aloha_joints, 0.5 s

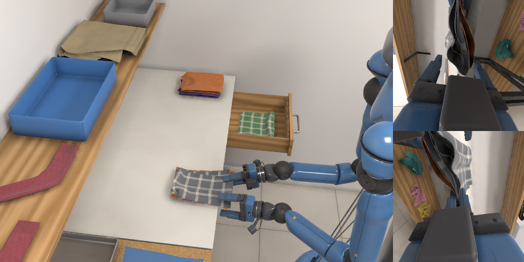R joints -21 -10 108 -3 -22 -87, 560 -36 779, 91 33 -24, 22 8 97, 11. L joints -30 -12 103 -73 -32 -15, 543 79 764, 99 1 -14, -14 0 -99, 77. Torso joints 525. Base. Camera 274 1297 2083, 23 -75 -62, -95 -31 2
[-0.523, -0.210, 1.799, -1.272, -0.554, -0.269, 0.82, -0.366, -0.169, 1.876, -0.048, -0.375, -1.522, 0.11, 0.525, 0.000, 0.000, 0.000]

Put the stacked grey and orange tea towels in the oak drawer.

[-0.525, -0.211, 1.819, -1.244, -0.562, -0.303, 0.46, -0.366, -0.169, 1.877, -0.049, -0.376, -1.522, 0.00, 0.525, 0.000, 0.000, 0.000]
